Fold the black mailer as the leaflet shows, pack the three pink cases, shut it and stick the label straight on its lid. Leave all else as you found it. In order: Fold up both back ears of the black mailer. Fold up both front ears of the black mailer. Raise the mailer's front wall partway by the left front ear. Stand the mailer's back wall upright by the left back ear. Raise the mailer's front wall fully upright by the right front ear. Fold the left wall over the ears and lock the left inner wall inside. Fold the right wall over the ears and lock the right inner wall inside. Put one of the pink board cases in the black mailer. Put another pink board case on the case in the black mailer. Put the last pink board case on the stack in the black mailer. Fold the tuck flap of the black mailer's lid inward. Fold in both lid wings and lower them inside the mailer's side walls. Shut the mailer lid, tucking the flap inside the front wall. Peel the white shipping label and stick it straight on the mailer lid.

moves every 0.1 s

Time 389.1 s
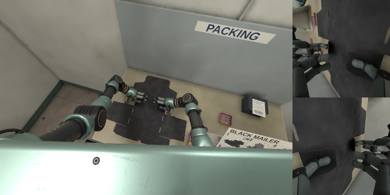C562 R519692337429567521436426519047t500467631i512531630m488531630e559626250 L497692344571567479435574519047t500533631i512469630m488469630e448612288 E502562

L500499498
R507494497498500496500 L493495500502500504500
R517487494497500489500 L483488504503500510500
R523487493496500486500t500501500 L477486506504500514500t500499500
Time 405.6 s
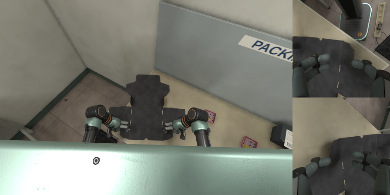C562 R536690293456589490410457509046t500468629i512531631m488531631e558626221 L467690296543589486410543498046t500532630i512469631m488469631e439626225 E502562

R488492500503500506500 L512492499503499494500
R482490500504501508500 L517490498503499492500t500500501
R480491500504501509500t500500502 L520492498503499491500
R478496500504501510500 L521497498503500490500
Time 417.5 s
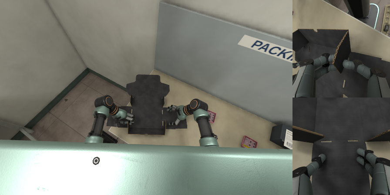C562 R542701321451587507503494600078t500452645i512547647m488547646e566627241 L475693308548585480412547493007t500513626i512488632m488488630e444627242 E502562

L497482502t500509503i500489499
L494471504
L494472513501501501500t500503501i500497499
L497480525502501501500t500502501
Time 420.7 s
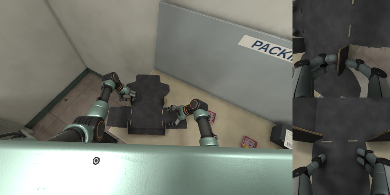C562 R542701320451587507503494600078t500452645i512547647m488547646e566627241 L476694351542590492409542500015t500517630i512484631m488485631e447618280 E502562

Rm500503501 Lt500497500i500505500m500505500
Rt500506501 Lt500496500i500505500m500505500
Lt500496500i500505500m500505500
Lt500496500i500505500m500505500
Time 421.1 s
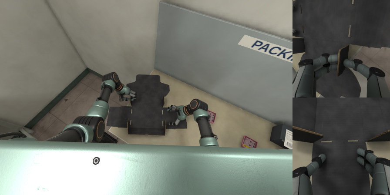C562 R542701320451587507503494600078t500452645i512547647m488548646e566627241 L476694351542590492409542501005t500513630i512490631m488491631e447618280 E502562

Lt500496500i500505500m500505500
Lt500496500i500505500m500505500
Rm500502502 Lt500498498i500502499m500503498
Lt500493494i500506496m500507495
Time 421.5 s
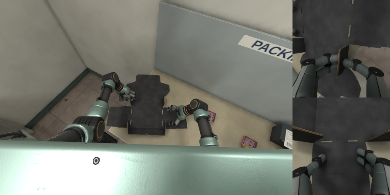C562 R542701321451587507503494600078t500452645i512547647m488547646e567627241 L476694351542591492409542501002t500512630i512493631m488493631e447618280 E502562

Lt500488490i500509493m500510492
L502500498504500499500t500487491
L503499494509500499500t500486491i500510494m500511493
Rm500503501 L504498491513500499500m500511494
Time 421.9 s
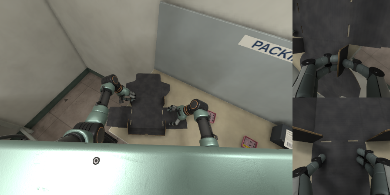C562 R542700320451587507503494600078t500451646i512547647m488547647e567627240 L476694349542591500409542504001t500511629i512494630m488494630e447620275 E502562

L504498490514500498500
L503499489513500498500
L503500489513500498500
L503501489513500498500
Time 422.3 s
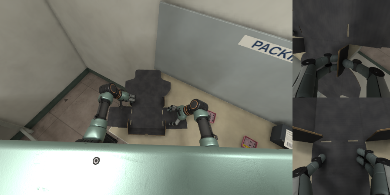C562 R542700320451587507503494600078t500451646i512547647m488547647e567627241 L476692347543588520410541513001t500511629i512494630m488494631e447625260 E502562

L503501488513500497500
L503501488513501497500
L503502488513501498500
L503503488513500498500
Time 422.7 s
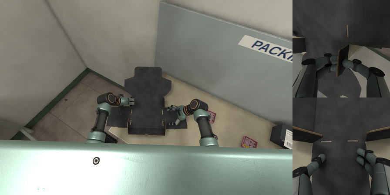C562 R542700320451587507503494600078t500452646i512547647m488547647e567627241 L476692344545581537411540523001t500511629i512493630m488494631e446627247 E502562

Rm500504500 L503503488513500498500
L503504487509501498500
L503505485
L502506485498501498500
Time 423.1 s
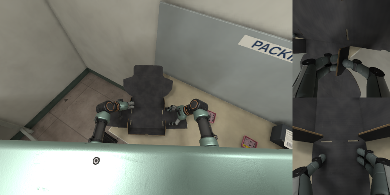C562 R542701320451587507503494600078t500452645i512547647m488547646e567627241 L476691340547575546412538528001t500511629i512493631m488493631e446627237 E502562

Rm500503501 L503507484495501498500
L502509484491501498500
Rt500505501 L502510485487501499500
L502510486484500499500t500487493i500511491m500513492
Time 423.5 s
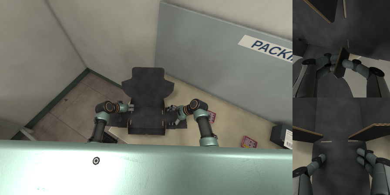C562 R542701321451587507503494600078t500452645i512547647m488547646e567627241 L476694335548580536412542523001t500511628i512493632m488493631e445627237 E502562

L503510487483500499500
L503512487482501499500
Rm500503501 L504512488482501499500
L504513489485500499500t500489496i500513489
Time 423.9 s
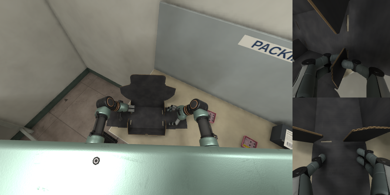C562 R542701321451587507503494600078t500452646i512547647m488547646e567627241 L476697331548586518412546513000t500509626i512492633m488492631e445627243 E502562

L505513489488500499500
L504511491492501500500t500491499i500515488m500514491
L503507494495501500500
Lt500492500i500515486
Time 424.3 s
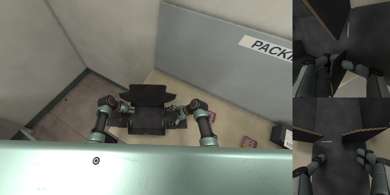C562 R542701321451587507503494600078t500452646i512547647m488547646e567627241 L477700329548587511412547509000t500509625i512492633m488492631e445627246 E502562

hold
Rt500506501i500499500m500501501
R503502498t500509494i500491491m500491492 Lt500495502i500514487m500512492
R507487498501501501500t500513488i500488487m500488488 Lt500497504i500513488m500511494
R507474497502501506500t500511486i500487486m500487486 Lt500498504i500512488m500510494
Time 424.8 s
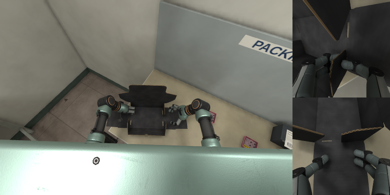C562 R544696319450586507504494600056t500463638i512536637m488536638e568627238 L476699327548587510412547509000t500509625i512491633m488492631e445627245 E502562

R503471491503500513500t500509489i500489491m500489490 L503503497t500498505
R498476487503500520500t500507494i500489496m500489495 Lt500499505i500511489m500509495
R495480486504500525500i500490499m500489499 Li500511490
R494482486504500527500t500503500i500495500m500489500
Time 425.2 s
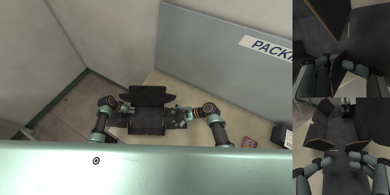C562 R542686314426567511506490599035t500471629i512523631m488524631e578625232 L476700328548587510412547509001t500510626i512491633m488492631e445627245 E502562

R493482486504500526500t500504500i500495500m500495500 Li500510491
R492482486504500526500t500508501i500496500m500496500
R492481486504500527500t500505500i500496500
R490484487504500525500t500504500
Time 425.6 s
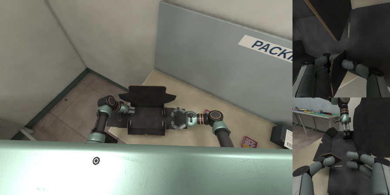C562 R538678309407533514511488599024t500478630i512519631m488519631e583624229 L476700328548587510412547509001t500510626i512491633m488492631e445627245 E502562

R486487487504500522500t500503500 Lt500498503
R478493488502500515500t500501499i500498499m500498499
R470500487501500508500t500503498i500497498m500496498
R469507489t500501500i500501500m500500499
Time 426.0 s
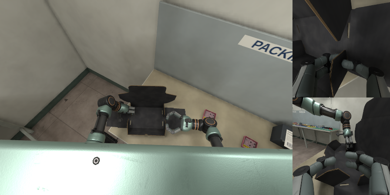C562 R527676304402514516514487598019t500480629i512516630m488516630e578625228 L476700328548587510412547509001t500510626i512491633m488492631e445627245 E502562

R474511493i500501501
R484516496500500500500t500500501m500502501
R493521500
R499518503
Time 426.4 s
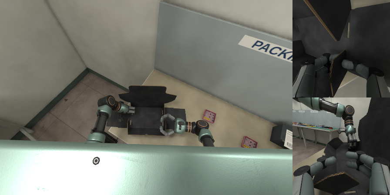C562 R521683303402514516514487598021t500480630i512518631m488518630e571626230 L477700328548587510412547509001t500510626i512491633m488492631e445627246 E502562

R501512506
R501507507
R501503507
R500501507
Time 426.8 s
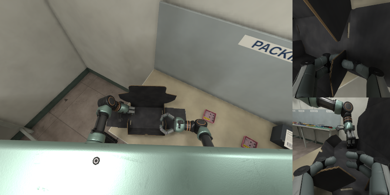C562 R522686306402514516514487598021t500480630i512518631m488518631e571627236 L477700328548587510412547509001t500510626i512491633m488492631e445627245 E502562

R500498508
R501497510t500501500
R501497512
R501498513
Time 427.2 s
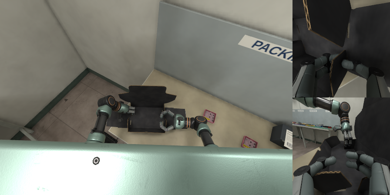C562 R522685311402514516514487598021t500480630i512518631m488518631e571627240 L477700328548587510412547509001t500510626i512491633m488492631e445627246 E502562

R500499513t500501499
R500500513
R500501513
R501502512t500501500
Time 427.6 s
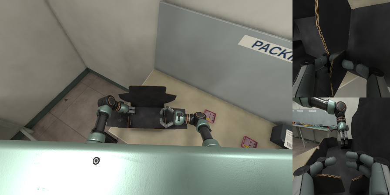C562 R522685316402515516514487598020t500481629i512518631m488518631e571626245 L477700328548587510412547509001t500510626i512491633m488492631e445627246 E502562

R501503511
R500505509500500500500
R500508506499500500500t500501500
R498509502499500501500
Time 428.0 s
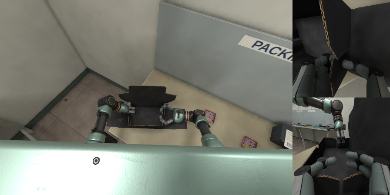C562 R522686321402515515514490598019t500482629i512518631m488517630e571625252 L477700328548587510412547509001t500510626i512491633m488492631e445627246 E502562

R496509499
R496509497
Rm500502501
hold
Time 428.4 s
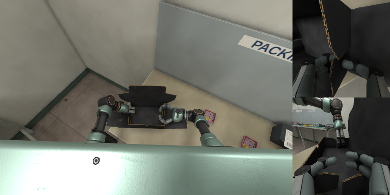C562 R521686322402516515514489598018t500482629i512518631m488517630e570625253 L477700328548587510412547509001t500510626i512491633m488492631e445627247 E502562

Rt500499501m500502501
Lt500498502i500510492
Rm500502501 L501501498t500499501i500505496m500504497
Rt500499500 L501499499500500500500t500501500i500499500m500501500
L501497500t500501500i500498500m500498500
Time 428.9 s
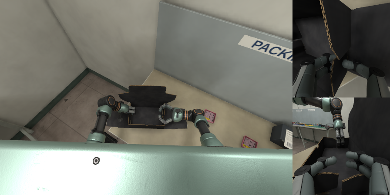C562 R521686321403516515514489598019t500481630i512518631m488517631e570625253 L477699328548587511412547509003t500511627i512490633m488492631e445627246 E502562

Rm500502501 L501495500t500503500i500497500m500497500
L498486501t500504500i500496500m500496500
L495473501t500510502i500489499m500489500
L492467500500500501500t500517502i500483498m500482499
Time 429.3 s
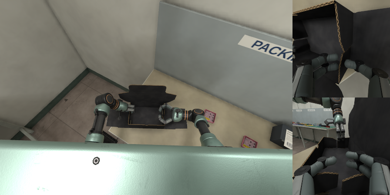C562 R521686322403516515514489598020t500481630i512518631m488518631e570625253 L475691328548587511412547509017t500518628i512483632m488485631e445627244 E502562

L489468499499500502500t500517504i500483498m500482499
Rt500499499 L477478497497500506500t500511502
Rm500501500 L461491494495499511500i500495499
L452500492494499515500
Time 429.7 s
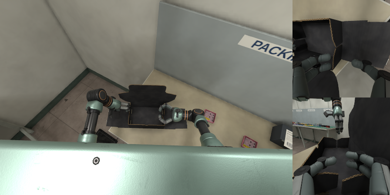C562 R521686322402516515514489598020t500481629i512518631m488518631e570625253 L462684326537593507407536506045t500532630i512469631m488470630e439627243 E502562

L450504491493499516500
L455511493494500513500t500500499
Rt500499501 L464519496496500509500
Rm500501500 L471526498498500506500
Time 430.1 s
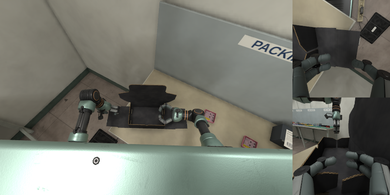C562 R521686322402516515514489598021t500481629i512518631m488518631e570625253 L444690323520598500402520504046t500532629i512469631m488469630e430627244 E502562

L477532500
L486525501
L494512501
hold
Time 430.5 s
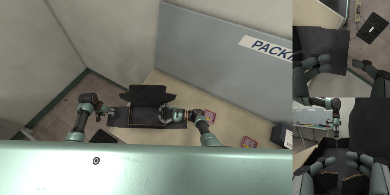C562 R521686322403516515514489598021t500480630i512518631m488519631e570625253 L438699323519598499402519504046t500532629i512469631m488469630e427626246 E502562

hold
Rm500500501
Rm500500501
L501502500500500498500
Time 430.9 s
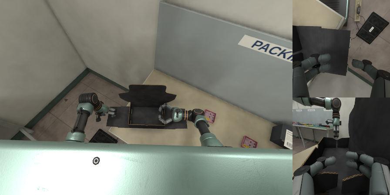C562 R521686322403516515514489598021t500480630i512518631m488518631e570625253 L438699323519598500402519504046t500532629i512469631m488469630e427626246 E502562

Rm500500499 L500510500499500492500
L499518500499500486500
Rt500501500 L500519501500500484500
L503516501500500486500
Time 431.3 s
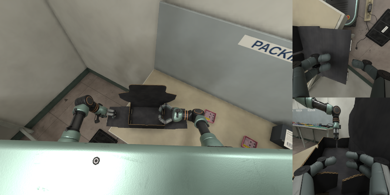C562 R521686322403516515514489598020t500481630i512518631m488518630e570625253 L439706323538592499408538503046t500532629i512469631m488469630e422625249 E502562

Rm500500501 L510509500500500491500
L516503500500500496500
Rt500499500 L518499499
L517495499
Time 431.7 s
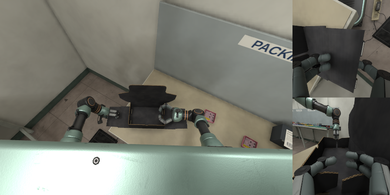C562 R521686322402516515514489598020t500481630i512518631m488518630e570625253 L445707322544590499410544503046t500532629i512469631m488469630e423625250 E502562

L510488500
L504482501500500499500
Rm500501501 L502478501500500498500
L503477500500500495500
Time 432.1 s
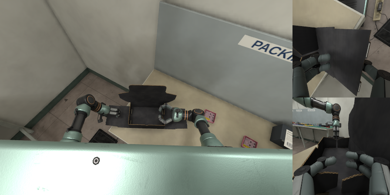C562 R521686322402516515514489598020t500481630i512518631m488518631e570625253 L448699322546589499411546503046t500532629i512469631m488469630e423625247 E502562

L505475500499500489500
L508472501499500483500
L510472501499499479500t500499500
L512472500500498477500
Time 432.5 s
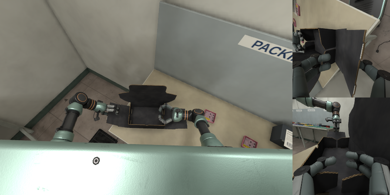C562 R521686322403516515514489598020t500480630i512518631m488518631e570625253 L452687322567574498426567502046t500533630i512469631m488469630e417623247 E502562

L513475501500495477500
L515477501500492476500
L516480501501491477500
Rm500501500 L517483500502491477500
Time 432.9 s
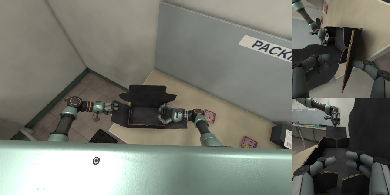C562 R521686322403516515514489598020t500480630i512518631m488518631e570625253 L458676323588547508453588496046t500533630i512469631m488469630e413622244 E502562

L517486500503491477500
Rt500501500 L518489500503491477500t500499500
L518492500504491478500t500499500
Rm500500499 L516494500504492480500
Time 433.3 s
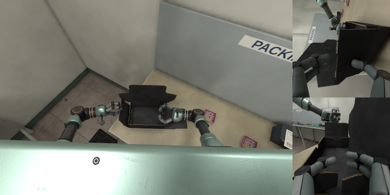C562 R521686322402516515514489598020t500482629i512518631m488518631e570625253 L466671323596514522486599497045t500531629i512469631m488469630e416623242 E502562

L509497500503495488500
Rt500499500 L504499501
hold
hold
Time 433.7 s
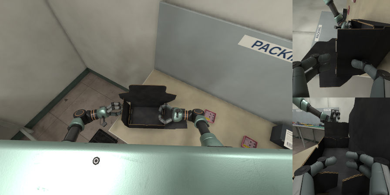C562 R521686322402516515514489598020t500481629i512518631m488518630e570625253 L467671323597507525493600499045t500531629i512469631m488469630e419624242 E502562

Rm500500501 L507503500502497493500
L513508499503495487500t500501500
Rt500499500 L515514499502497491500t500501501
L512518501501500499500
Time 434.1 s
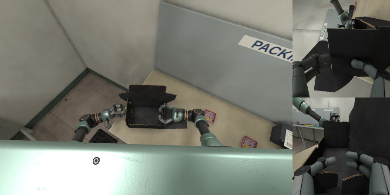C562 R521686322402516515514489598020t500481629i512518631m488518630e570625253 L471675322595495530505600502044t500531629i512469631m488469630e424625245 E502562

L510519501498503509500
L510517500495506516500t500502501
Rm500501501 L508512499495508520500
L508508499495509522500
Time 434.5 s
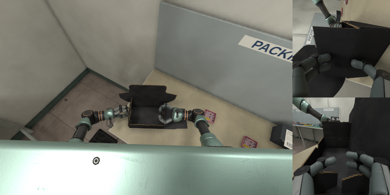C562 R521686322403516515514489598020t500481629i512518631m488518631e570625253 L475681322596519520482598497044t500531629i512469630m488469630e425626246 E502562

L509505500496509523500t500503501
L510503500497509524500
L509503500497509524500
L509505500497508523500t500502502i500501501
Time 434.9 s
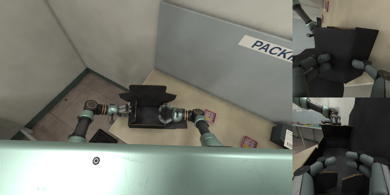C562 R521686322402516515514489598020t500481629i512518631m488518631e570625253 L477684321585552506448586498047t500533629i512468630m488469630e428626243 E502562

L508508501498507523500
L507510501499506523500
Rm500500499 L506513501499504524500t500499501i500502500m500501500
L505516501500503523500t500496499i500504499m500503499
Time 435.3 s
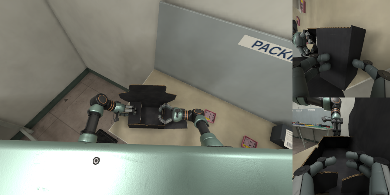C562 R521686322402516515514489598020t500481629i512518631m488518631e570625253 L478689321563578499422563502048t500534630i512468631m488469630e438627245 E502562

L503520501500502518500
L502523501500501513500
L498524501500500510500i500502500
Rm500500501 L493523500500500508500m500501501
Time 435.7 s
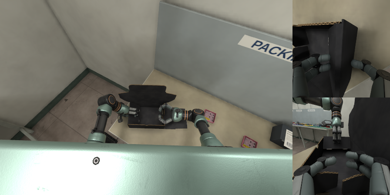C562 R521686322402516515514489598020t500481629i512518631m488518630e570625253 L478698322548588499412548503043t500530629i512470630m488470629e446627246 E502562

L488516500500500507500t500502501i500499501m500499502
L485508501500500507500m500498502
L489504501t500502500i500499501
L495502501
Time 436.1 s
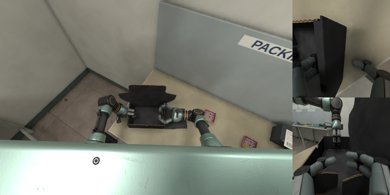C562 R521686322402516515514489598020t500481629i512518631m488518631e570625253 L473701322541591499409541503047t500532630i512468631m488468631e446627246 E502562

hold
hold
L502501500500500502500t500494500i500501500m500500501
L504501501t500493500i500501500m500500501
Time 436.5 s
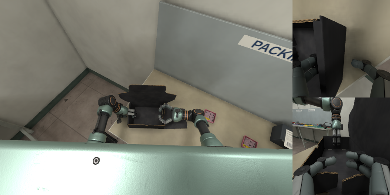C562 R521686322403516515514489598020t500481629i512518631m488518631e570625253 L473701322540592499408540503045t500530629i512467631m488467632e446627246 E502562

L505501501500500502500i500501500m500500499
L505501501500500502500t500496500i500501500m500500499
L505501501500500503500t500497500i500501500
L505501501i500501500m500500501
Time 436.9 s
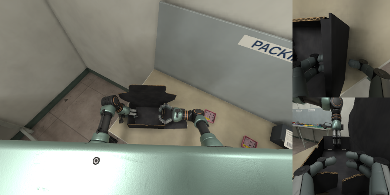C562 R521686322402516515514489598020t500481629i512518631m488518631e570625253 L475702322536593499407536504040t500524629i512467631m488467631e449627246 E502562

L504500501500500501500i500501500
Li500501500
Li500501500
Rt500500501 L499501500t500504500m500501500
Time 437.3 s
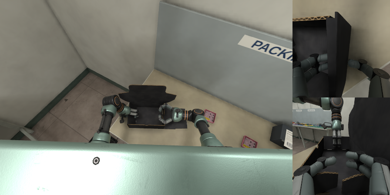C562 R521686322402516515514489598020t500481629i512518631m488518631e570625253 L476701322536593499407536504039t500524629i512467631m488467632e450627246 E502562

Rm500501500 L499501500499500495500t500500499i500505499m500505499
L499501500499500489500t500492496i500510497m500511497
L498500501500500486500t500485492i500515494m500516494
L497500501500500486500t500486493i500514495m500514495
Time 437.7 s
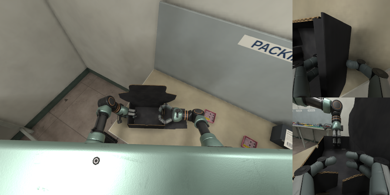C562 R521686322403516515514489598020t500481630i512518631m488518631e570625253 L476702322550587499413550503023t500517625i512477628m488477629e445627247 E502562

L498499501500500487500t500487495i500512496m500512495
Rt500500499 L499498501499500488500i500509498
Rm500499500 L501498501499500492500t500491498i500507498m500506498
L502499501500500497500t500490497i500508498m500507498
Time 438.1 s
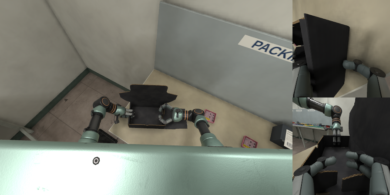C562 R521686321403516515514490599020t500481629i512518631m488518631e570625253 L475701322561579498421561503013t500512624i512482628m488482628e439627249 E502562

Lt500489497i500510497m500509497
Lt500488496i500511496m500511496
Lt500487495i500512495m500511495
Li500512494
Rt500501500 L504499501501500499500t500487494m500511494
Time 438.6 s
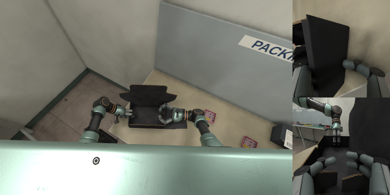C562 R521686322403516515514489598020t500481629i512518631m488518631e570625253 L475702322561579498421561503011t500512626i512483630m488483630e439627249 E502562

L503498501507500502500
R501509494 L503498502513500504500
R501509492 L503499503516499504500
R501508492 L504501503517499503500
